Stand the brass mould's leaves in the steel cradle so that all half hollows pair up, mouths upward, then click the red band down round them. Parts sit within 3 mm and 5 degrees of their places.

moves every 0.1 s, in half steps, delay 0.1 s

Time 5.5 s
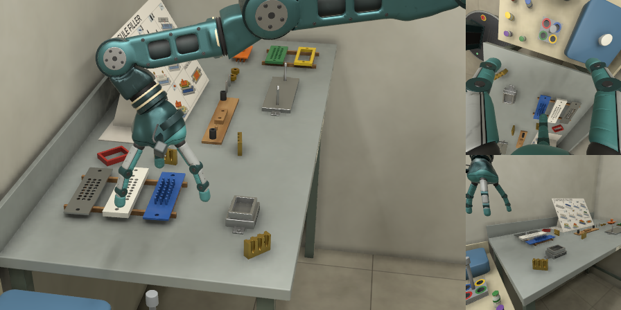C529 R467679547500600500408500540148t500416653i573542653m427542653e514601559

hold
B500500497
B500500488
B500500475
R500500504 B500500462
B500500450
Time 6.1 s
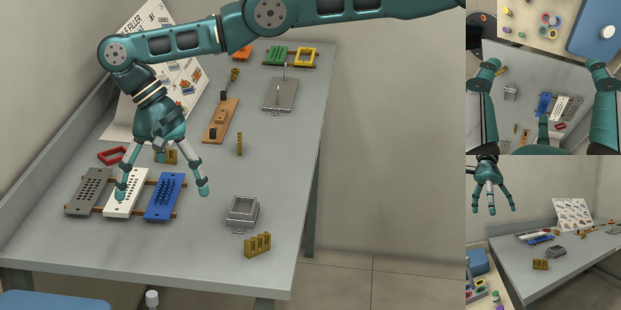C529 R467679557500600500411500545148t500416653i573542653m427542653e514601566

B500500441
R502500504 B500500434
B500500428
B500500423
B500500422
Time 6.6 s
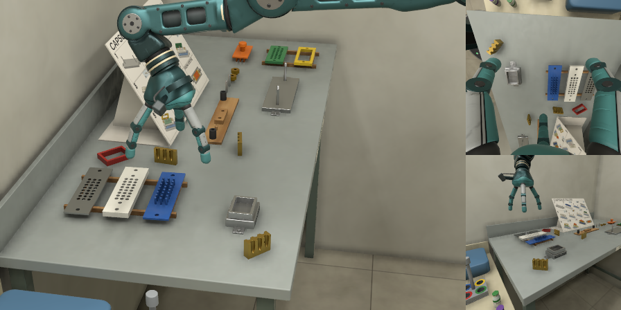C529 R470679590500600500423500564148t500416653i573542653m427542653e517601585

B500500422
B500500424
B500500428
B500500435
B500500443
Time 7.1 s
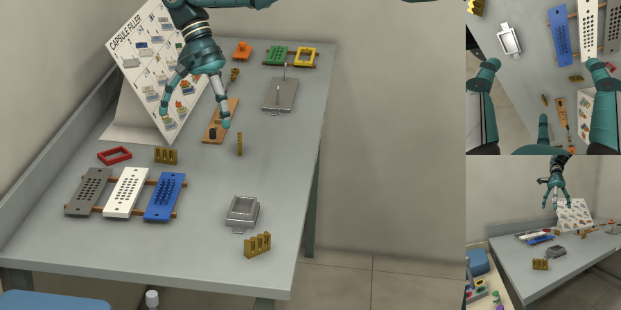C529 R487679632500600500446500584148t500416653i573542653m427542653e532601616

B500500452
R498500498 B500500464
B500500476
B500500488
R496500496 B506500495
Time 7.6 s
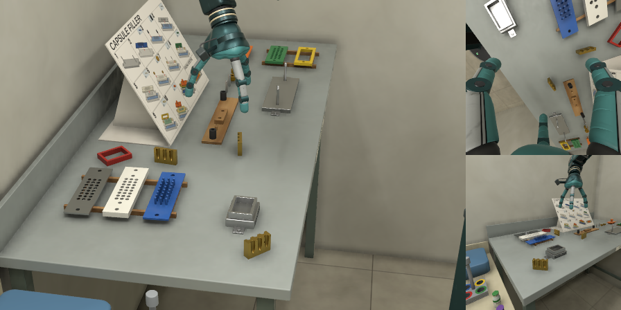C529 R497679648500600500456500590148t500416653i573542653m427542653e540601626

B520500494
R498500502 B536500489
B546499484
B547499483
B541499486
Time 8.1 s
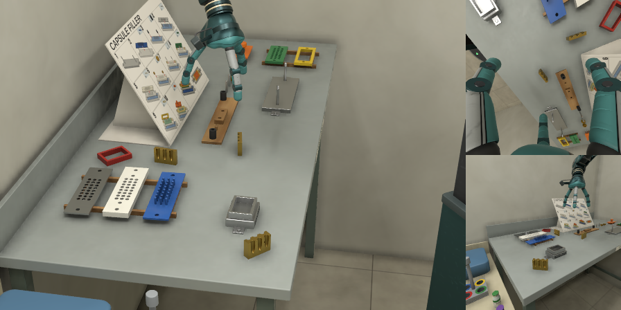C529 R493679669500600500460500592148t500416653i573542653m427542653e535601646

B527500492
hold
hold
hold
hold
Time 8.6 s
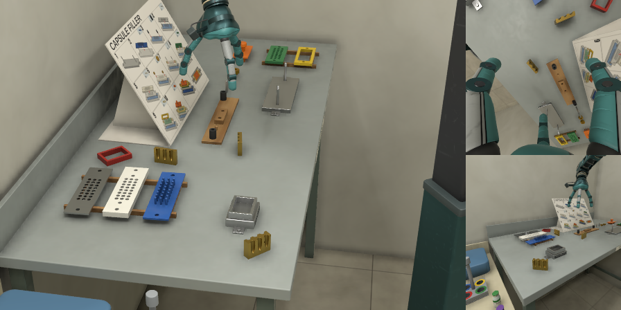C529 R492679675500600500461500592148t500416653i573542653m427542653e533601653

hold
hold
hold
hold
hold
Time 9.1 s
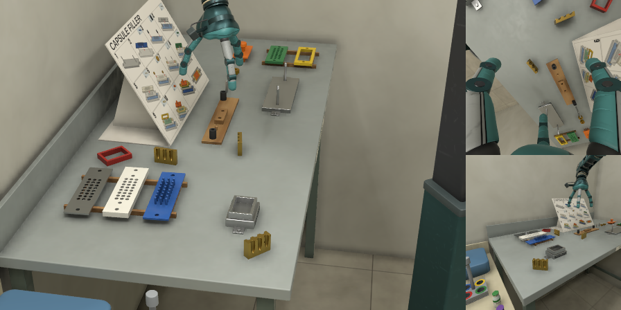C529 R491679677500600500461500592148t500416653i573542653m427542653e533601653

hold
R497524506502516500500t500504500i497498500m503498500
R493550511502532500500t500509500i492495500m508495500e516562497
R497560510502538500500t500512500i490494500m510494500e529602493
R503554506502538502500t500510500i491495500m509495500e533606487
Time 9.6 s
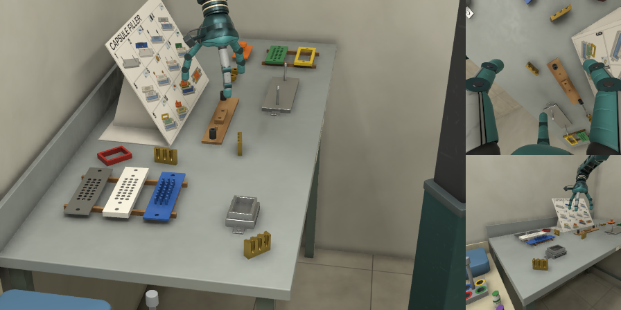C529 R491686677500600501476499597139t500422653i567539653m433539653e535607653

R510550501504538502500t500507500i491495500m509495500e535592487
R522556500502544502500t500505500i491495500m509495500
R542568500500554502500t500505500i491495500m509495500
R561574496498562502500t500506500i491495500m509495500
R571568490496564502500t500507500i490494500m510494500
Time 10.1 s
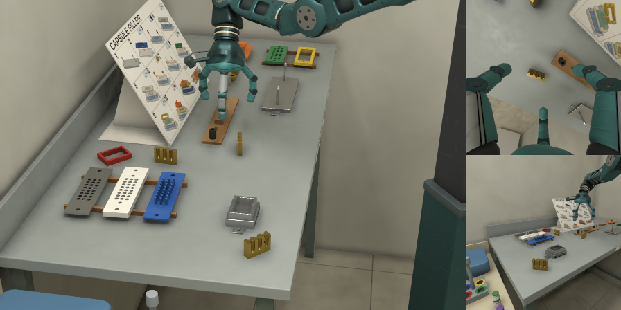C529 R498702678500600502519498598110t500434653i554531653m446531653e546634649

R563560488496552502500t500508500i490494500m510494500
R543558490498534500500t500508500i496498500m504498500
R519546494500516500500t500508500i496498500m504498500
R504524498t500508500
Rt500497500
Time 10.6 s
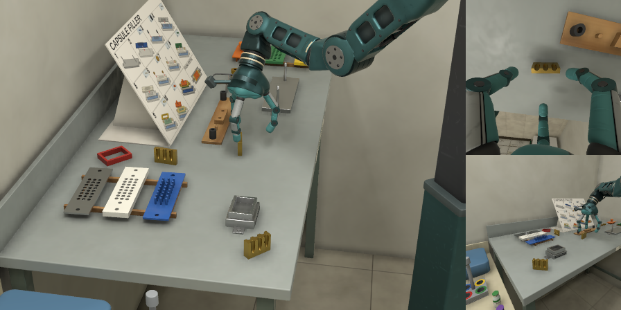C529 R509716675500600500550500586086t500447653i544525653m456525653e562654641

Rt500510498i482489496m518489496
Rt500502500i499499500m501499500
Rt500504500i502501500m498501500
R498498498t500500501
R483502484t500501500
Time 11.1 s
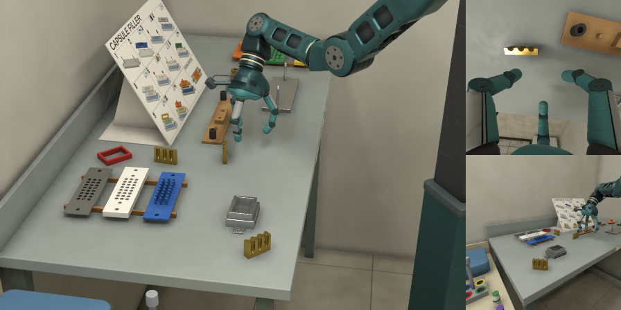C529 R509716675500600500550500586077t500450653i539523652m461523652e562654641

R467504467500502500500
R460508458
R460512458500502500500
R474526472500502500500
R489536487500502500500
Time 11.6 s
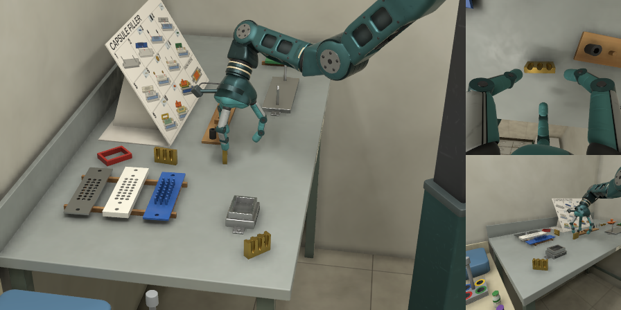C529 R500720666500600500552500586079t500452653i541524652m459524652e557654637

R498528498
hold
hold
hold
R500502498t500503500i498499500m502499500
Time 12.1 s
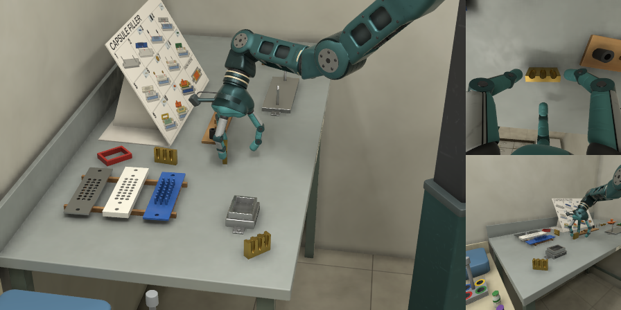C529 R500723666500600500552500585079t500452653i541524652m459524652e557654637

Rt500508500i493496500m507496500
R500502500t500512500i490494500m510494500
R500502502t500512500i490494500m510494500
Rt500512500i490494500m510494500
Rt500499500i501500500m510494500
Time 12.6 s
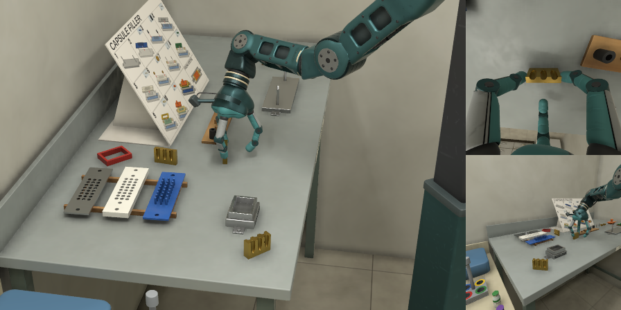C529 R500724666500600500552500585059t500462653i535520653m469518652e557653637

Rt500504498i495497498m502499499
Rt500507497i489494496m504498497
Rt500512496i484491495m507496496
Rt500512497
R500496498
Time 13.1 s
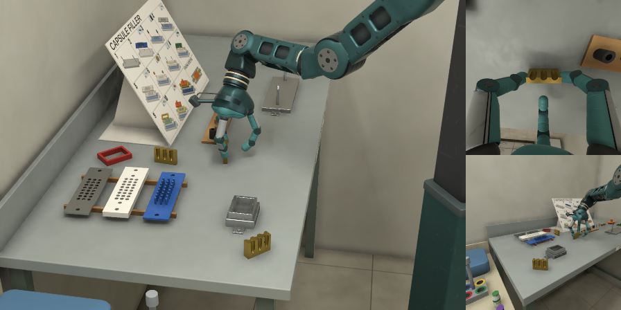C529 R500724666500600500552500585051t500462652i534520652m479512649e557653637

R500472498
R499448494i486492496
R503436468500502500500
R512438433500504500500
R519452407500506500500
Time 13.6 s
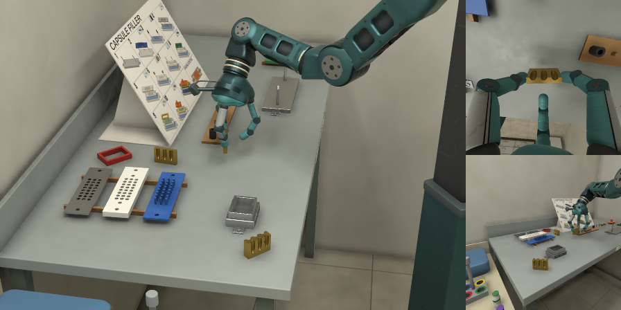C529 R501712659500600500553500585050t500462652i535520652m481511649e561659631

R522464396500508500500
R520472389500508500500
R520478389500508500500
R522484392498508500500
R522486390498508500500
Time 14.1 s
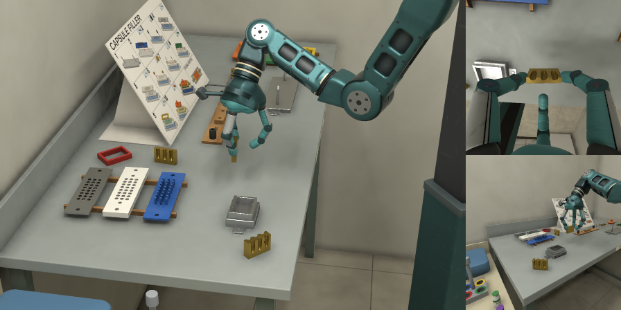C529 R506705633500600501559499581050t500462652i535520652m481511649e569668617

R522490390500508500500
R522494390500508500500
R522504392498508500500
R519518403498508500500
R511536441
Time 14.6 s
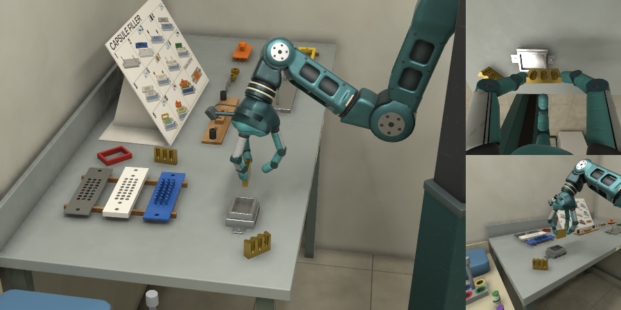C529 R512705603501600500565499576050t500462652i535520652m481511649e580673604

R504544478
R500532498
hold
R500500502500500502500
hold
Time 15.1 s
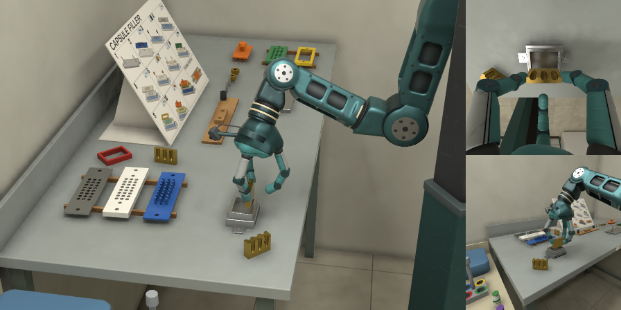C529 R513712598501600500566499576050t500462652i535520652m481511649e586674601

hold
R498502502
R498508502
R498510502
R498510502i485493496
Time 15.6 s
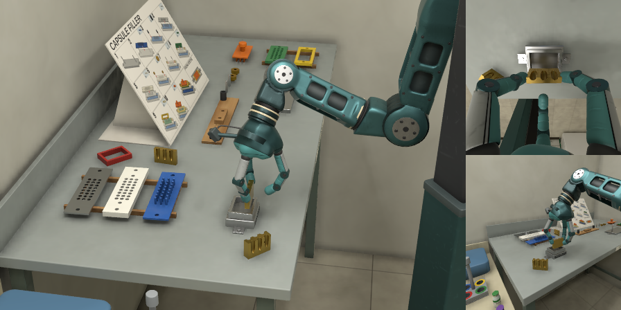C529 R512713598500600500566500575050t500462652i535520652m481511649e586674601

R498510502i485493496
R500510500i485493496
R502510500i485493496
R502510500i485493496
R502510500i485493496
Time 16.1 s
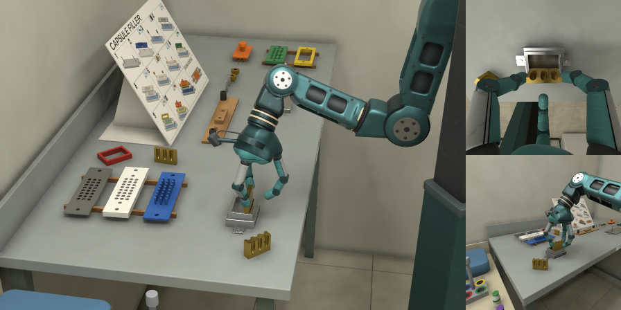C529 R512716599500600500566500575050t500462652i535520652m481511649e587674601

R502510498i485493496
R502510498i485493496
R502510500i485493496
R502506500i485493496
Ri485493496
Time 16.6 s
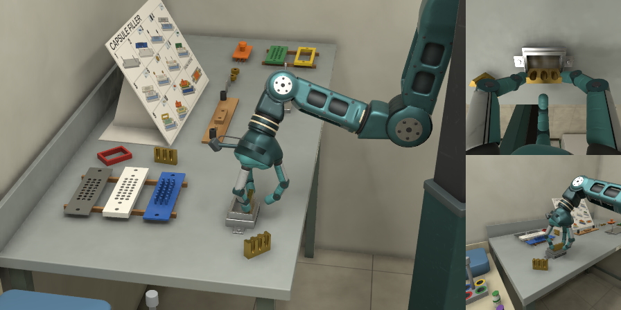C529 R512719598500600500566500576050t500462652i535520652m481511649e588674600

Ri485493496
Ri485493496
Rt500508498i488495497
Rt500503499i496498499
Rt500499500i501500500m499500500
Rt500499500i501501500m499501500
R500500500t500498500i501501500m498501500
Rt500498500i502501500m497502500
Rt500494500i505503500m492505501
Rt500491500i508505500m482510503
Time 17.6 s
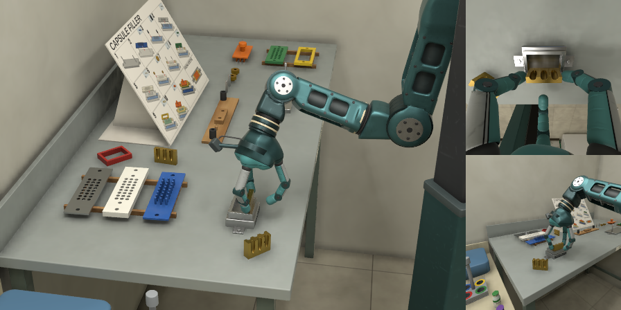C529 R513719598500600500566500575056t500459652i537522652m479512649e588674600

Rt500493500i506504500m483510503
Rt500497500i502501500m486508502
R500488500i499499500m493504501
R500458500
R497442484500496500500m498501501
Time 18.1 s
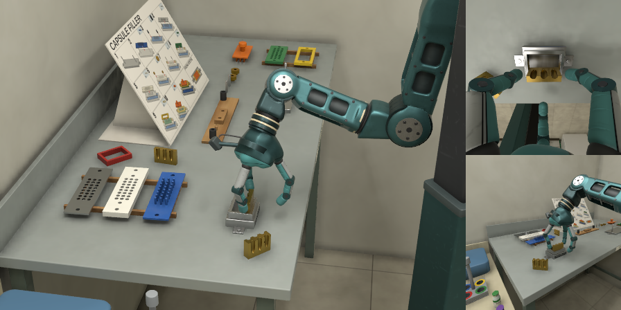C529 R513715598500600500566500576079t500452652i542525652m459523652e587674601

R489452443500482500500
R482474406500470500500
R482500388500464500500
R485524398500468500500
R492544435498480500500
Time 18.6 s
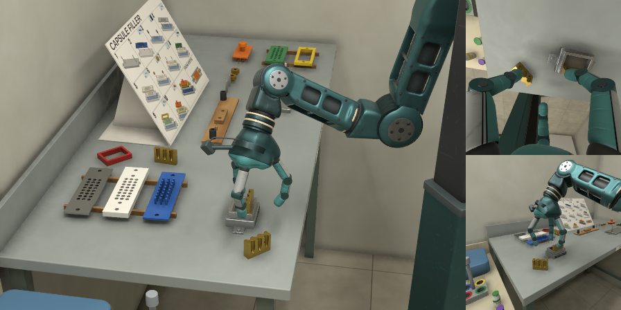C529 R509711576500600501545499589080t500452652i542524652m458524653e580673597

R499546472498490500500
R503528492
R500508500
hold
hold
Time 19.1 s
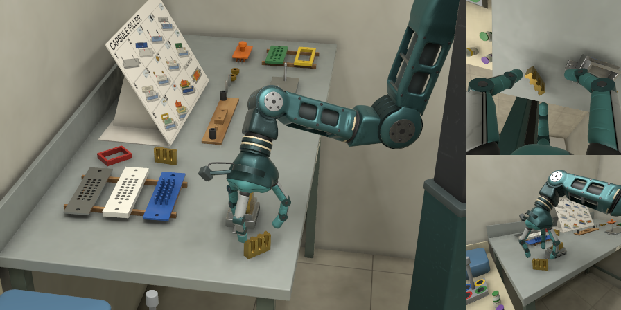C529 R509717573500600500541500591080t500452652i542524652m458524653e580673596

R500500500
hold
R500512502
R500526502500502500500
R502530500
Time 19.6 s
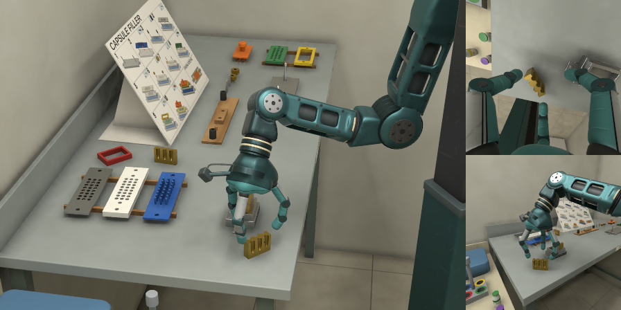C529 R508719573500600500542500591080t500452652i542524652m458524653e580673596

R500526500
R500518500
hold
hold
hold
R500502500t500504500i496498500m504498500
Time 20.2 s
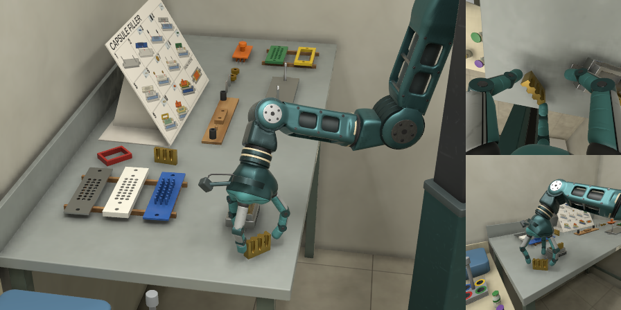C529 R509723573500600500542500591080t500452652i542524652m458524653e581673596

R500504500t500510500i491495500m509495500
Rt500512500i490494500m511494500
R500502500t500512500i490494500m511494500
Rt500499500i490494500m504498500
Ri490494500m500500499
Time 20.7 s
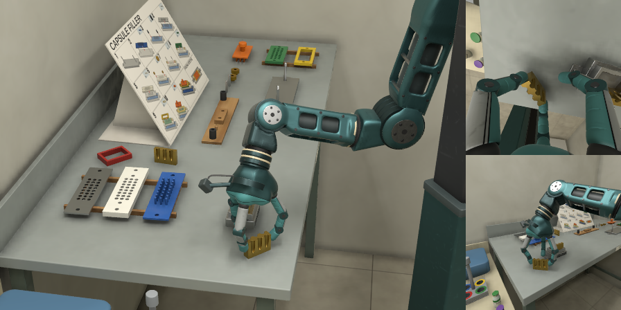C529 R509724573500600500542500591060t500461653i531518652m465520653e581673596

Rt500505499i498499499m506496498
Rt500512498i496498498m510494497
Rt500515497i493496496m514492496
Ri493496497m515491496
R500496500
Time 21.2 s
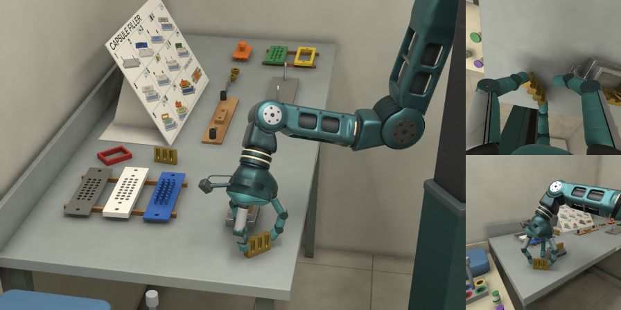C529 R509724573500600500542500591052t500462653i522513650m466520653e581673596

R500478500
R502454500
R512434503500492502500
R525420508500482500500
R543422514500472500500
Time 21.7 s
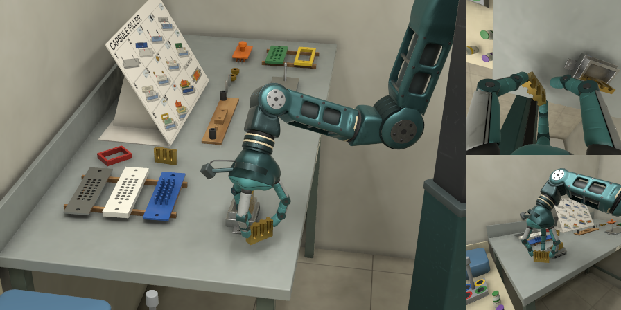C529 R511712573499600500537500593050t500462653i519511649m466520653e581673597

R553432517500464500500
R549450517500468498500
R535464511500476498500
R520480506500486498500
hold
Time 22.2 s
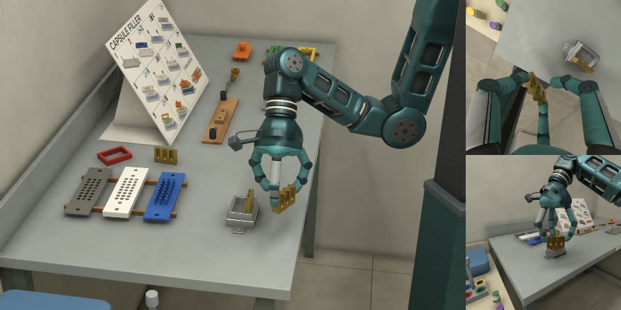C529 R521699577499600500513500599050t500462653i519511649m466520653e582673598

hold
hold
B501500501
B507500505
B518500514
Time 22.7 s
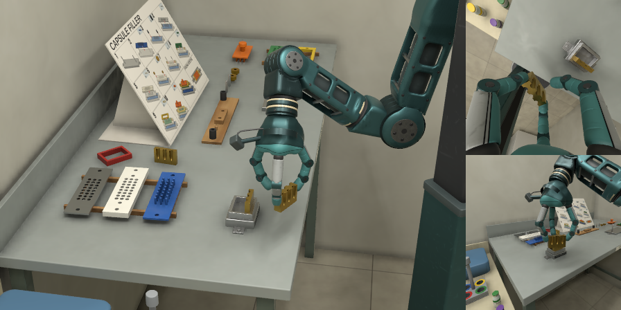C529 R521699577499600500513500599050t500462653i519511649m466520653e582673598

B532501524
R497500508498500498500 B544501533
B553502539
R495500506 B559502545
B563502548
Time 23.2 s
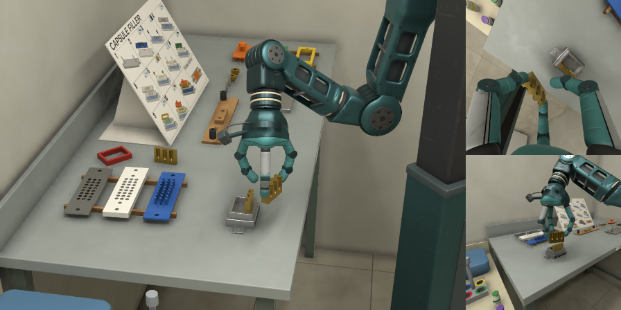C529 R512699587500600500499500600050t500462653i519511649m466520653e569673616

B564503550
B561503550
B555502545
B547502537
B537501530
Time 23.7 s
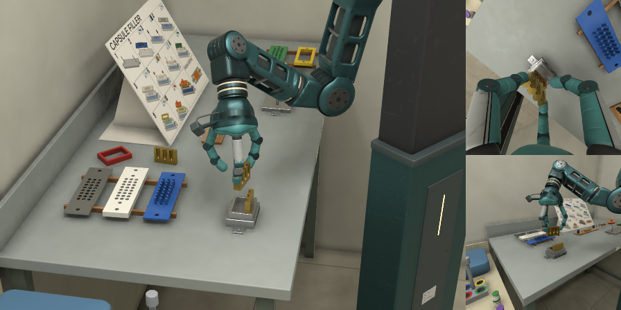C529 R497700598500600500482500598050t500462653i519511649m466520653e549673636

B525501519
R504498496 B511500508
hold
hold
hold
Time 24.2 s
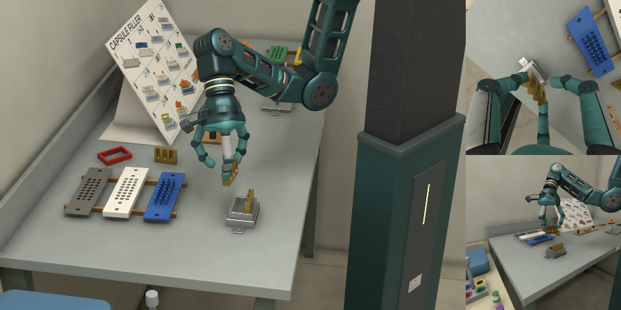C529 R494699600500600500479500598050t500462653i519511649m466520653e544673640

hold
hold
hold
hold
hold
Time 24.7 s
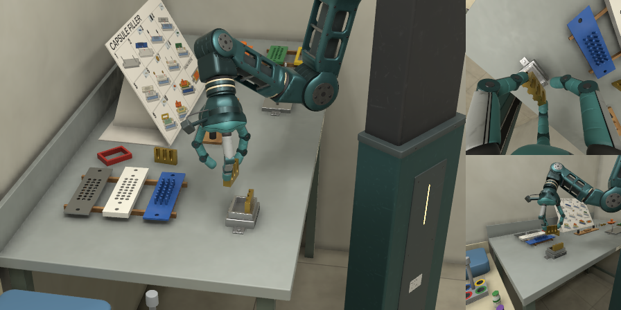C529 R494700600500600500479500598050t500462653i519511649m466520653e544673640

R522522502500488500500
R536546505500476500500
R528560507500480498500
R510558503
R502536500
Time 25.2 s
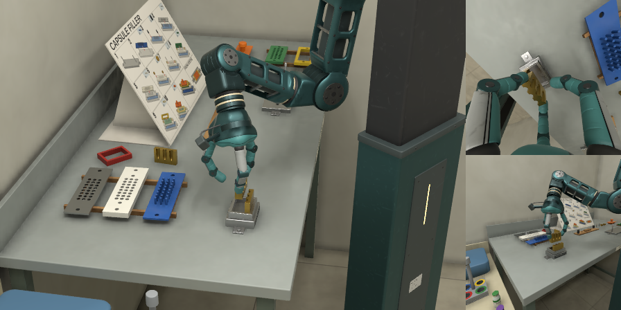C529 R499711601501600500467500594050t500462653i519511649m466520653e550674643

R500512500
hold
hold
hold
hold
R502500500
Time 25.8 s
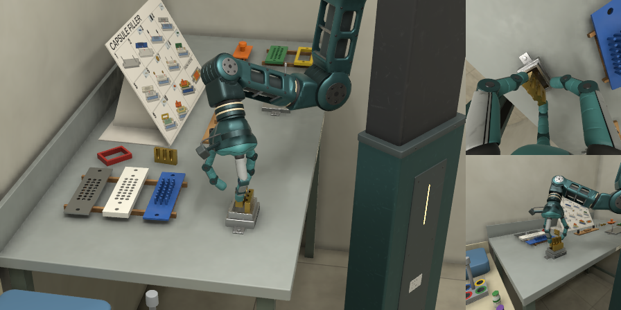C529 R499713601501600500467500594050t500462653i519511649m466520653e551674643

R504504498500498502500
R504508498502496502500
R504510500
R502510500
R502510500
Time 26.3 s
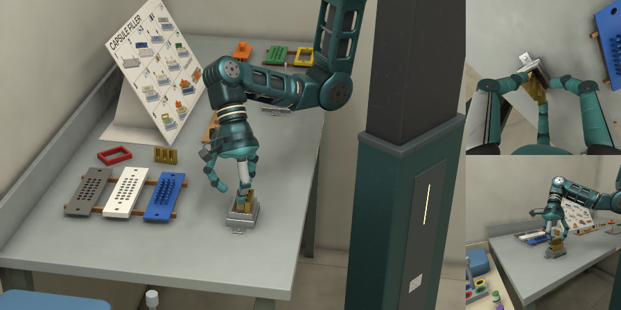C529 R500715601500600501466499594050t500462653i519511649m466520653e552675644

R500510500
R500510500
R502510500
R502508500
R502508500
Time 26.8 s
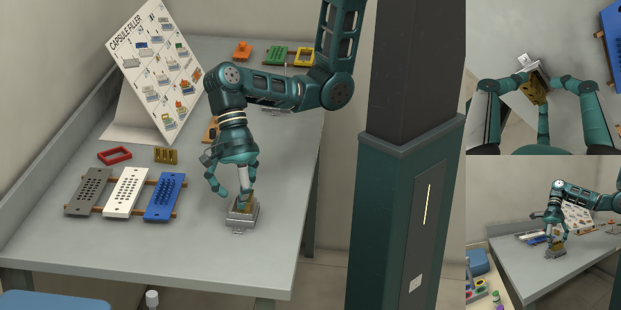C529 R500718601500600501466499594050t500462653i519511649m466520653e553675644

R502508500
R502506500
hold
hold
hold
Rt500508498m510495498
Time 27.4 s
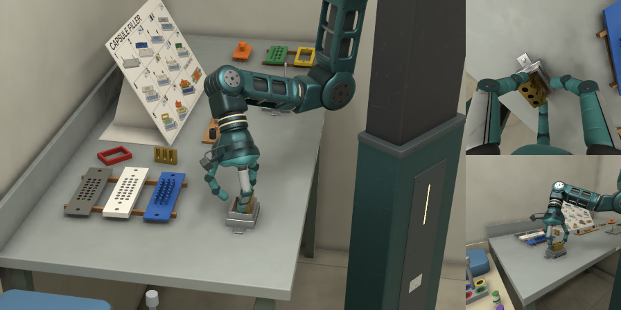C529 R500719601500600501466499594050t500462653i519511649m466520653e553675644

R500500498t500502500m502499500
Rt500499500i501500500m499500500
R502500500t500498500i502501500m499501500
R502500500t500498500m499501500
Rt500498500i503502501m498501500
Rt500494500i510506502m495503500
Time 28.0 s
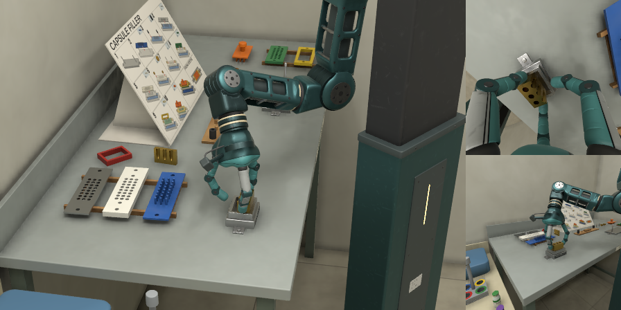C529 R501719601500600501466499594055t500459653i521512649m463521653e553675644

Rt500490500i518511503m491505500
Rt500493499i517510502m494504499
R500492500i513507501m498501499
R500466500i507504501
R495442508500506500500m502499500
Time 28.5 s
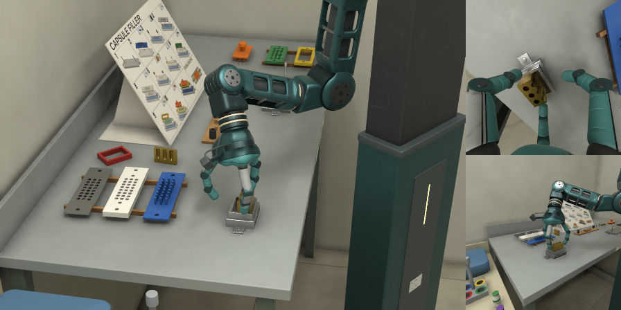C529 R501718601500600501466499594079t500451652i539523652m457525652e553675644

R477446532504526502500
R459466558508548503500
R449484574508560503500
R447496579510562505500
R448502584510564505500
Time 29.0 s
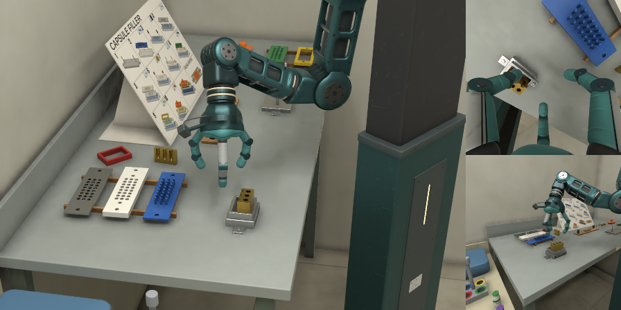C529 R492708614499600506501494600080t500451652i542524653m458524652e551675644

R446502583510564505500
R444502583510564505500
R444504585509564507500
R446504585509564507500
R446504585509564507500
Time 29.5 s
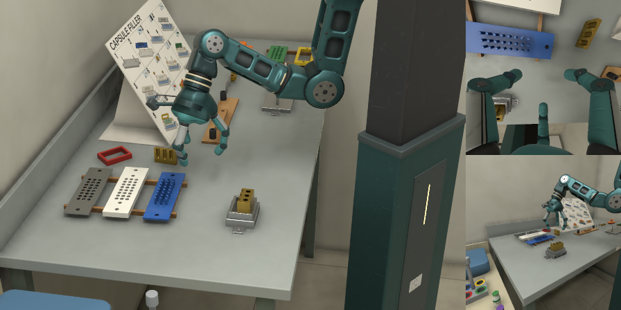C529 R476709639501599514561488578080t500451652i542524653m458524652e548674646

R448504586509564507500
R448506586509562507500
R448508584509562507500
R453514578507558507500
R467530555505542507500
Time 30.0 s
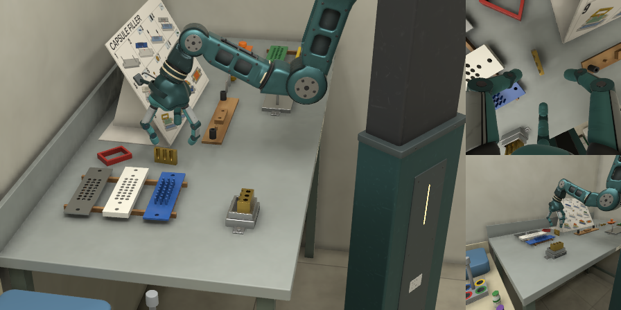C529 R464710659506598519593488536080t500451652i542524653m458524652e541673648

R483538531504522504500
R493526511504508502500
R500510502
R500502498
hold
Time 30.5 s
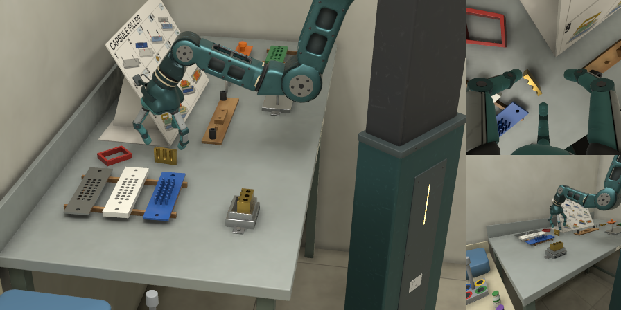C529 R461716665506598520597490521080t500451652i542524653m458524652e538672650

R500502500
R500516500
R500528500
R498530500
R500524500
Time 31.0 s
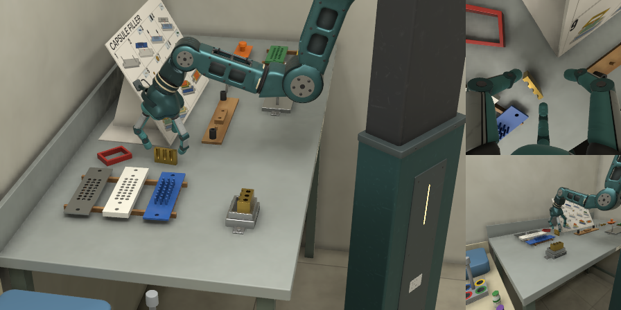C529 R461721665506598520597489521080t500451652i542524653m458524652e539672649

R500514500
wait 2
R500500500i499500500
R500502500t500506501i495497500m505497500
R500504500t500512501i490494500m510494500
Rt500512500i490494500m510494500
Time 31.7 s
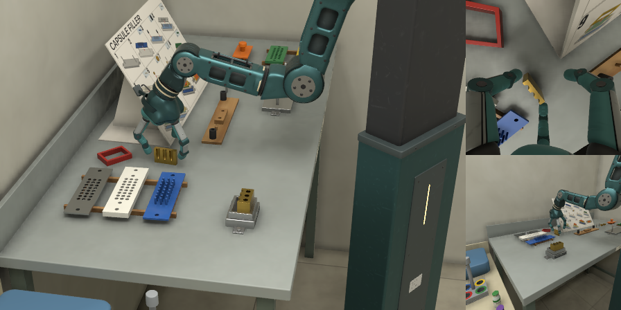C529 R461723665506598520597490521075t500454652i539523653m460523652e539673649

R500502500t500512500i489494500m510494500
Rt500499500i489494500m500500499
Rt500503499i498499499m504498499
Rt500507498i496498498m509495498
Rt500512497i494496496m514492496
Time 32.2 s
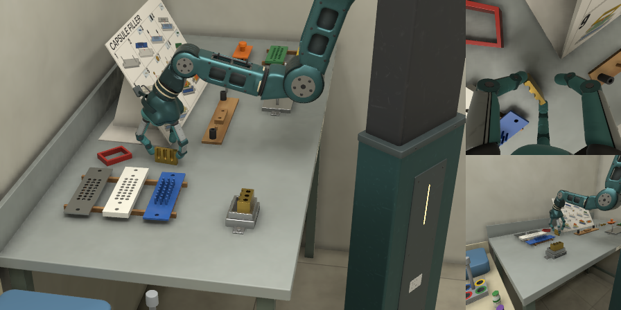C529 R461723665506598520597490521057t500460653i526515653m465520653e539673649

Rt500512497i492495497m515492496
hold
R500494500i498499499
R500468500
R503442494500496500500
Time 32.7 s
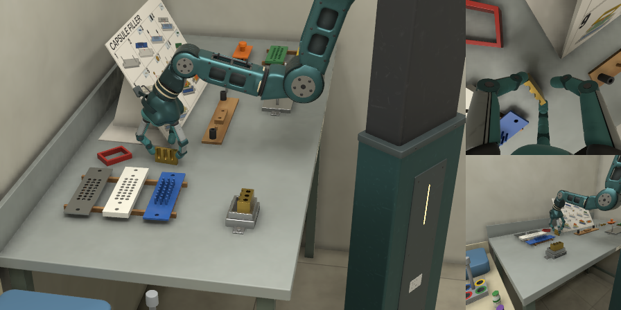C529 R461723665506598520597489521050t500462653i519511649m466520652e539673649

R515434469500476500500
R532444439500454500500
R543458422500440500500
R548470416500436498500
R550478416500436498500
